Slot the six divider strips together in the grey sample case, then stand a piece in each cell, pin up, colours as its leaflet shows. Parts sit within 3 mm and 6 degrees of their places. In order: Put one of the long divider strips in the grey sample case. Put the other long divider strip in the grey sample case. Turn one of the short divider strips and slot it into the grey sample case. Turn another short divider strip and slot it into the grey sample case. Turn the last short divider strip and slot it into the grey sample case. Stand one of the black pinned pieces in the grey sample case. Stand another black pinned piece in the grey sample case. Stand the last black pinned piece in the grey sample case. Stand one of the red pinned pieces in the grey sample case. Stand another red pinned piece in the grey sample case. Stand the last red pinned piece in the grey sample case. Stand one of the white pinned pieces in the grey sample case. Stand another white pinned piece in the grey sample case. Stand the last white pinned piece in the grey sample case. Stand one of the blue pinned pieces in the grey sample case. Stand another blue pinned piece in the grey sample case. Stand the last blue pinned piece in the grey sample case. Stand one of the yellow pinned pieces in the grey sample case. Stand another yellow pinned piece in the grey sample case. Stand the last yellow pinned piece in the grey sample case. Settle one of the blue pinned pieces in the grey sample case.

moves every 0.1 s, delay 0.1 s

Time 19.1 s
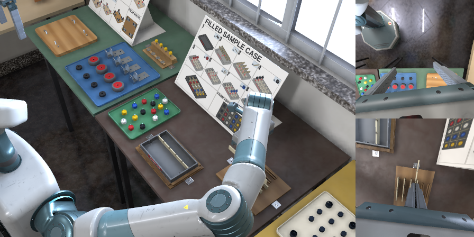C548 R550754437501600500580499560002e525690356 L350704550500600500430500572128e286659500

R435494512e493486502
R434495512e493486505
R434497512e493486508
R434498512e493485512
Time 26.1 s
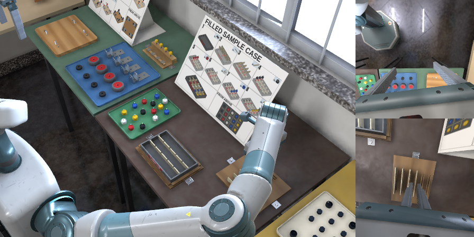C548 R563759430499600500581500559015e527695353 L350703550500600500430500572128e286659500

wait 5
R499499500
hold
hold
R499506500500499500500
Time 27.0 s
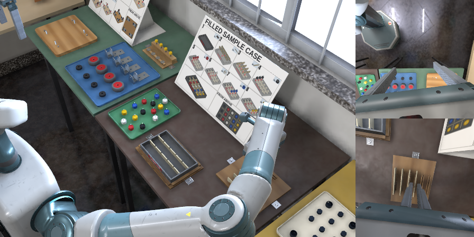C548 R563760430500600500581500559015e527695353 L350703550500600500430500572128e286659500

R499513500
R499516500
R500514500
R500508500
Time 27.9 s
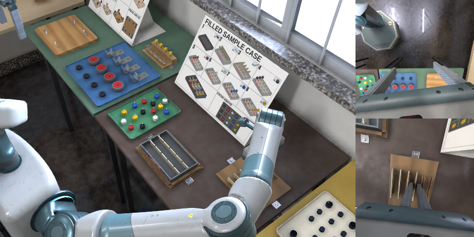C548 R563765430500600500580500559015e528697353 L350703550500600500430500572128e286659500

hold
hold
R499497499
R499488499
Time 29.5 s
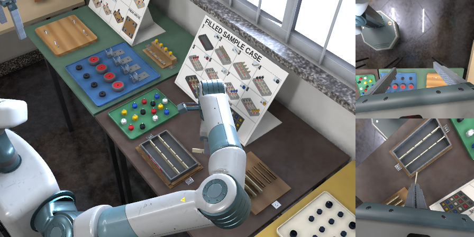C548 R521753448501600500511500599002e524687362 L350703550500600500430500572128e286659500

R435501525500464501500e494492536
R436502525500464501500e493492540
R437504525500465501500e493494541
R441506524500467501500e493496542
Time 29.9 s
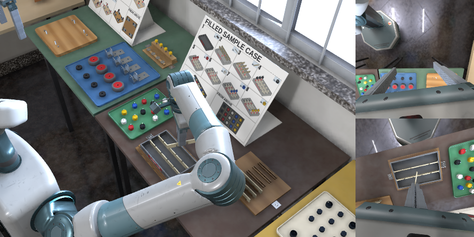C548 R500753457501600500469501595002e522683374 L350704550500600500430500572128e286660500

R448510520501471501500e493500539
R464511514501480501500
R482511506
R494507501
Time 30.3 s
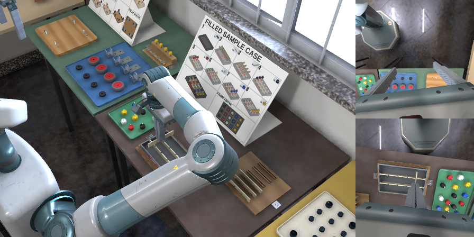C548 R484756464500600500442500581002e520682387 L350704551500600500430500572128e286660500

hold
hold
hold
hold
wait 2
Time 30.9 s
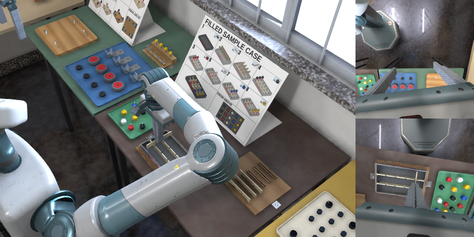C548 R483758464500600500441500581002e520683388 L350704551500600500430500572128e286660500

hold
hold
R501500498
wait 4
R500501498502500496500
R500504498504500494500
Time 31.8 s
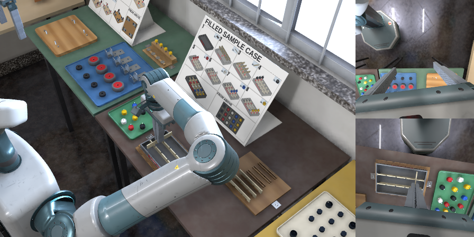C548 R483758464500600500441500581002e520683388 L350704551500600500430500572128e286660500

R500505498504500494500
R500506498
R499504498
R498503498
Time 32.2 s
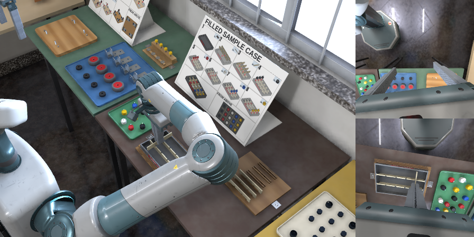C548 R483759464506600504441500581002e520682387 L350704550500600500430500572128e286660500

R499503498499500502500
R499504499497500504500
R501507499497500505500
R501509500497500504500
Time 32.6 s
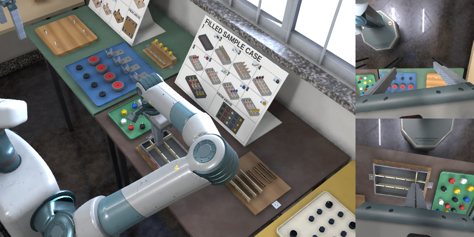C548 R483761464504600503441500581002e520684388 L350704551500600500430500572128e286660500

R501510499
R500508499
R500506499
hold
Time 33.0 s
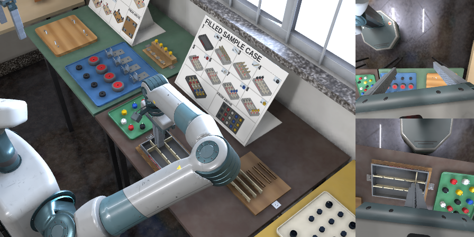C548 R483764464500600500441500581002e522686389 L350704551500600500430500572128e286660500

hold
R500500499501500500513
hold
hold
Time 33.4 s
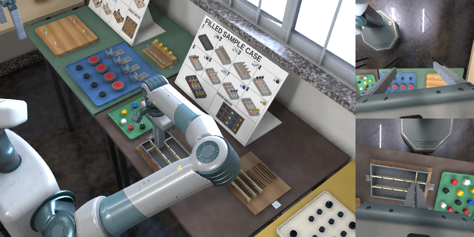C548 R483765464500600500441500581015e522687389 L350704551500600500430500572128e286660500

R500499499
R500498499
R500491499e497494500
R502482498500502500500e496490496
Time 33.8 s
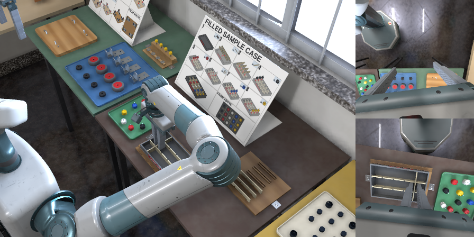C548 R483764464500600500441500581015e522687389 L350704551500600500430500572128e286660500

R514477492500509500500e497489485
R528477485500519500500
R544482477500527500500
R553486473500532500500
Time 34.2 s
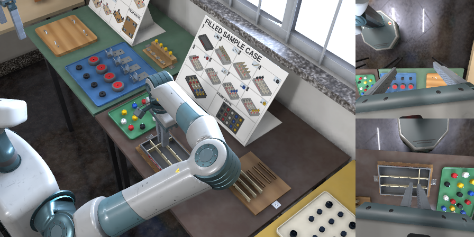C548 R488758461500600500452500587015e521684384 L350704551500600500430500572128e286660500

R558490470500534500500e507505456
R559492469500535500500e505505458
R559494469500536500500e504506460
R560496469500536500500e503508464
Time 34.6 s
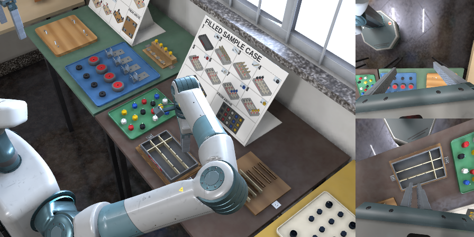C548 R508755452500600500489500599015e523685370 L350704550500600500430500572128e286660500

R560497469500535499500e503509468
R560499470500535499500e502509471
R560499470500535499500e502509475
R559501470500535500500e502510478
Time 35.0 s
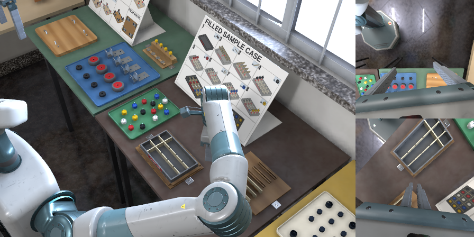C548 R528754441500600500530500595015e524688357 L350703550500600500430500572128e286660500

R559502469499535500500e502510481
R559504469499535499500e502510485
R555507472499533499500e502510488
R548509475500529499500e503510491
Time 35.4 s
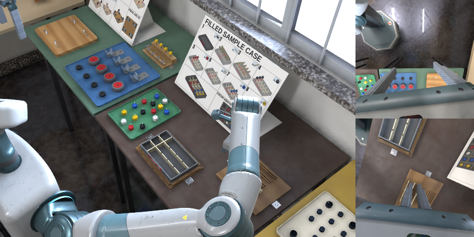C548 R547755431499600500565501576015e525692350 L350704550500600500430500572128e286660500

R532510483500519499500e503508495
R517509491500510499500
R505507498
R500504500
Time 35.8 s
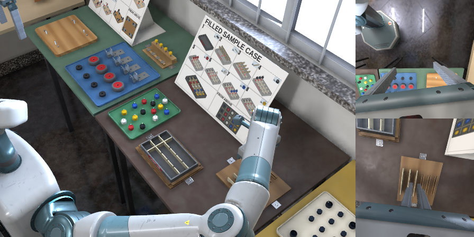C548 R558759426499600500580500559015e526695347 L350703550500600500430500572128e286659500

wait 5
R499499500
hold
hold
R499506501
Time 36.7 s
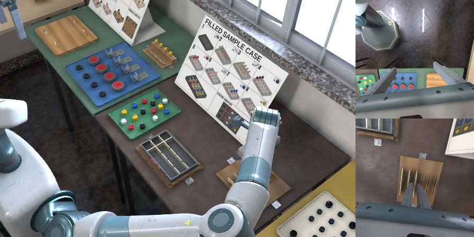C548 R558759426500600500580500559015e526695347 L350703550500600500430500572128e286659500

R499514501
R499517500
R499515499
R499508499
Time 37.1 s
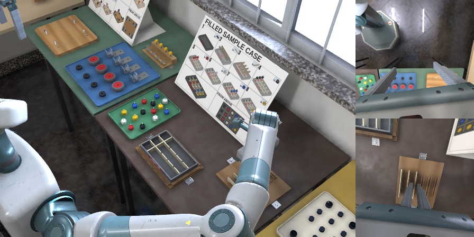C548 R558763427500600500580500560015e526696347 L350704550500600500430500572128e286659500

hold
hold
hold
R500499500500500500485
hold
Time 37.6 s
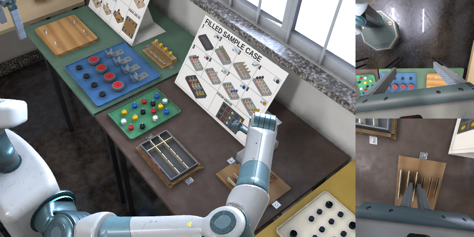C548 R558765426500600500580500560015e527697347 L350703550500600500430500572128e286659500

hold
hold
R499494499
R499484499
R491475503500494500500
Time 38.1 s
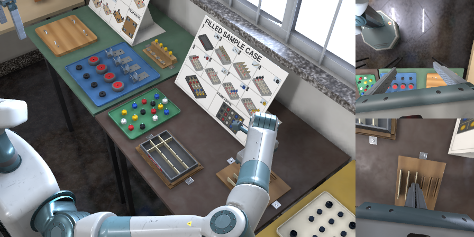C548 R558765427500600500580500559002e527697347 L350703550500600500430500572128e286659500

R477471509500484500500
R461475516500473499500
R448481522500466499500
R440486525500462500500
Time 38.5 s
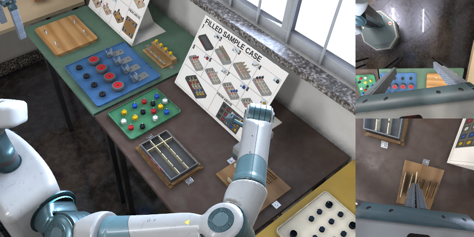C548 R552757429500600500571500570002e526694348 L350703550500600500430500572128e286659500

R437490526500460501500
R435493526500459501500e498489523
R435495527500459501500e498489526
R435497527500459501500e497488530
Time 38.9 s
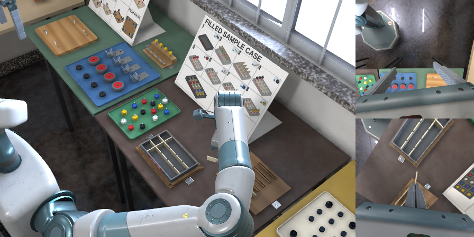C548 R532753438501600500533500594002e525691353 L350704550500600500430500572128e286659500

R435499527500460501500e497490534
R435501527500460501500e497491537
R435503527500459501500e497492541
R437505526500460501500e496494542
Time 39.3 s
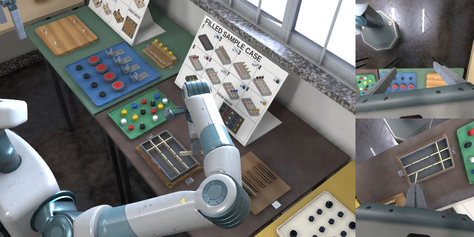C548 R508753449501600500481500598002e524686367 L350704550500600500430500572128e286659500

R442509524500463501500e496497542
R455511518500472501500e497500534
R474512510500483501500
R489510503
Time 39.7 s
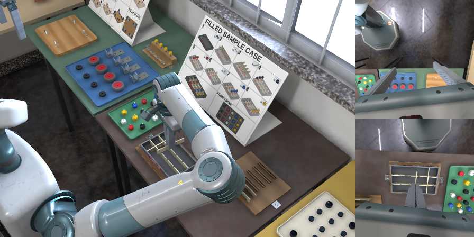C548 R491755456501600500446501584002e523685377 L350704551500600500430500572128e286660500

R498506500
hold
hold
hold
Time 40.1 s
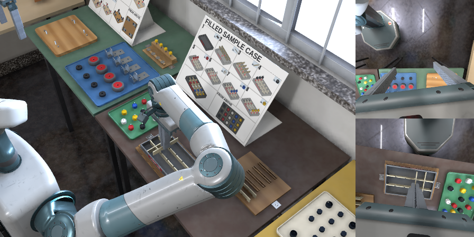C548 R489758457500600500441500581002e523686380 L350704550500600500430500572128e286660500

hold
hold
R500500498
R501500498
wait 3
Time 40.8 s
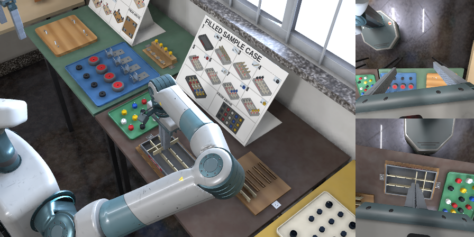C548 R489758457500600500441500581002e523686380 L350704550500600500430500572128e286660500

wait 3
R499501498503500497500
R498503498505500494500
R498505497
R499505498
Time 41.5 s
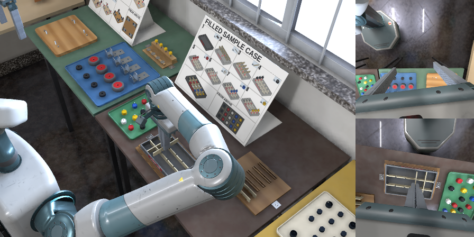C548 R489759457504600503441500581002e523686379 L350704551500600500430500572128e286660500

R499504498
R499503498
R498503498499500502500
R499504498497500504500
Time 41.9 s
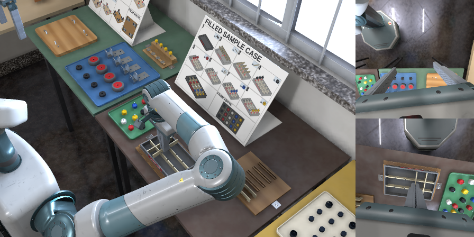C548 R488760457505600504441500581002e523686378 L350704551500600500430500572128e286660500

R500507499497500505500
R501509500497500504500
R501510500
R500508499
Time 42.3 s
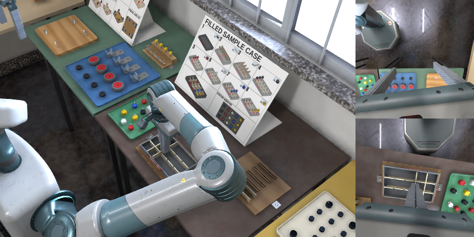C548 R488763457500600500441500581002e524689380 L350704551500600500430500572128e286660500

R500506499
hold
hold
R500500499500500500513
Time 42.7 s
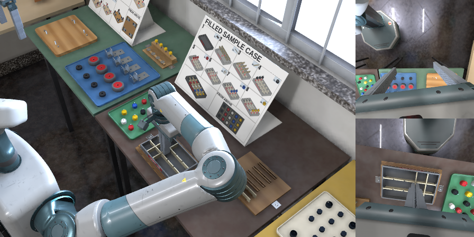C548 R488765457500600500441500581002e525690380 L350704550500600500430500572128e286660500

hold
hold
hold
R500498499
R500491499e497493498
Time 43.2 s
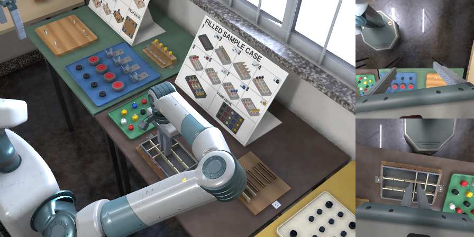C548 R488765457500600500441500581015e525690380 L350704551500600500430500572128e286660500

R502482498501502500500
R514477492501511500500
R528476484500521500500
R543481476500531500500e502499463
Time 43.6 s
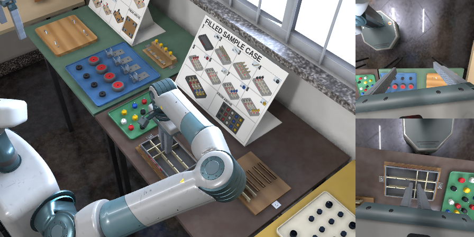C548 R492759455500600501449500586015e524687376 L350704551500600500430500572128e286660500

R552485471500537500500e502501458
R557490469500540500500e502504456
R559493468500541500500e502507459
R560495468500540500500e501509462
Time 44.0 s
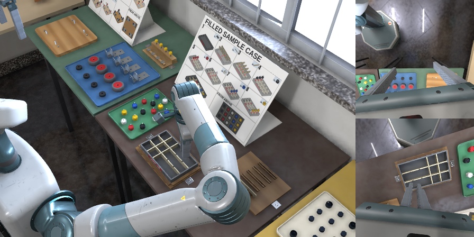C548 R507755446499600500485499599015e524687364 L350704550500600500430500572128e286660500

R560496468500540499500e501509466
R559498468499540499500e500509469
R559500468499541499500e500510473
R559502468500541499500e500511476
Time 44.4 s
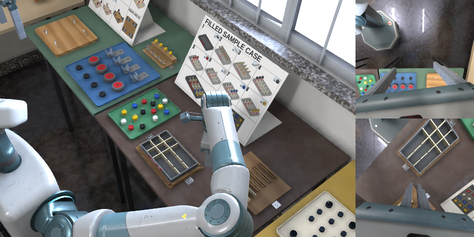C548 R527754436499600500532500595015e525690352 L350703550500600500430500572128e286659500

R559504469500540499500e501511479
R555507470500538500500e501511483
R548510474499534500500e502511488
R532511482500523499500e502508493
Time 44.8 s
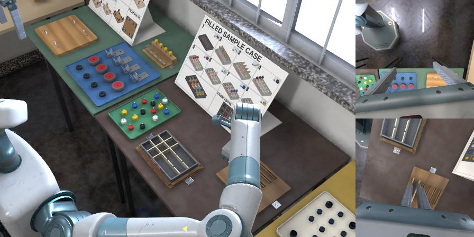C548 R549756424499600501574501567015e525695343 L350704550500600500430500572128e286660500

R516509491
R505506497
R500504499
hold
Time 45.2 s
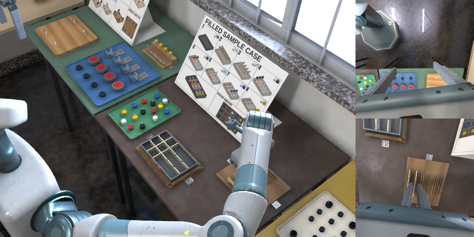C548 R553759422500600501580500559015e525697342 L350703550500600500430500572128e286659500

R499501500
hold
hold
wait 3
R499499500
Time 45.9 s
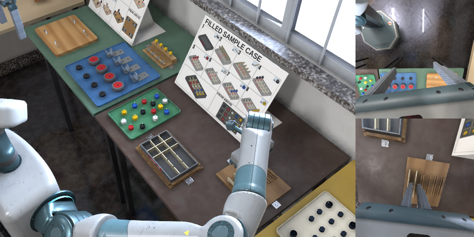C548 R553760422500600500580500560015e525697342 L350703550500600500430500572128e286659500

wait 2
R499506500
R499513500
R499517500
R499514500
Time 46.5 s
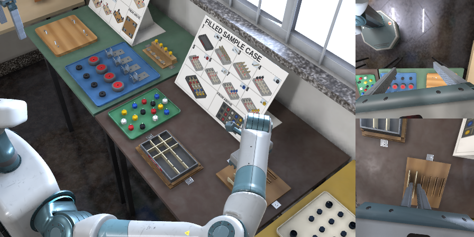C548 R552762423500600500580500560015e526698342 L350703550500600500430500572128e286659500

R499508500
hold
hold
hold
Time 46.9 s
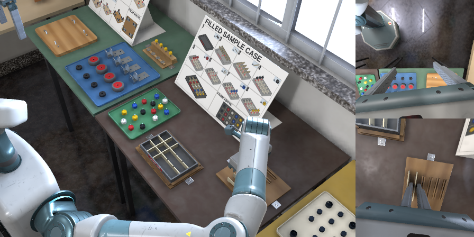C548 R552765423500600500580500560015e526699341 L350703550500600500430500572128e286659500

R499499499500500501485
hold
hold
hold
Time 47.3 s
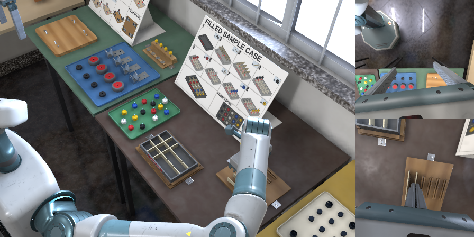C548 R552765423499600500580500560002e526699342 L350703550500600500430500572128e286659500

R500498499
R500489499
R498479500500499500500
R487472505500490499500
R474473511500479499500e496485509
